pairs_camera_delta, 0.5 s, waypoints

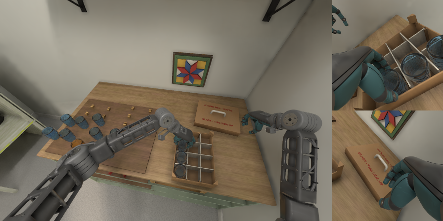R 413 86 631, 0 64 77, -17 -75 63, 34, tips 15 22 124, 23 71 125, 6 71 125, -10 41 67. L 91 181 675, -1 64 77, -98 -14 11, 51, tips 15 -12 124, 24 -78 125, 6 -78 125, -10 -43 56. Base. Camera 1572, 0 -64 -76

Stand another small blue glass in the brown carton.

R: position x=+0 y=+0 z=+0 rotation rx=+0.4 ry=+0.2 rz=-0.2 grip=+1 thumb thumb_x=+0 thumb_y=+0 thumb_z=+0 index index_x=+0 index_y=+0 index_z=+0 middle middle_x=+0 middle_y=+0 middle_z=+0 ring ring_x=+0 ring_y=-1 ring_z=+0 | L: position x=-20 y=-23 z=-20 grip=+20 thumb thumb_x=+0 thumb_y=+8 thumb_z=+0 index index_x=+0 index_y=-12 index_z=+0 middle middle_x=+1 middle_y=-12 middle_z=+0 ring ring_x=+0 ring_y=+3 ring_z=+9 | base forward=+0 left=+0 turn_left=+0.0
